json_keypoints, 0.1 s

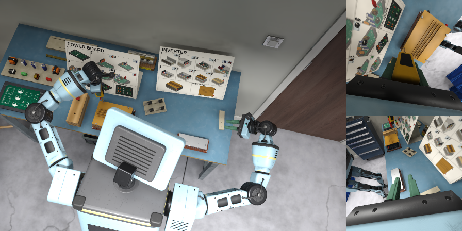R 501 -406 261, 11 81 -57, 99 -12 1, 21. L 545 291 236, -1 2 -100, -96 -27 0, 42. Base. Camera -60 -144 1738, 35 1 -94, 20 -98 6
{"right": {"points": [488.1, -503.6, 329.2, 480.6, -403.4, 260.5, 521.2, -408.4, 260.8]}, "left": {"points": [545.6, 288.6, 356.3, 515.2, 282.5, 236.3, 574.8, 299.2, 236.3]}, "base": [0.0, 0.0, 0.000]}

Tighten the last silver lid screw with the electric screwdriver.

{"right": {"points": [488.1, -503.6, 329.1, 480.5, -403.4, 260.4, 521.1, -408.5, 260.7]}, "left": {"points": [545.6, 288.8, 352.3, 520.0, 283.9, 232.3, 569.9, 297.8, 232.3]}}
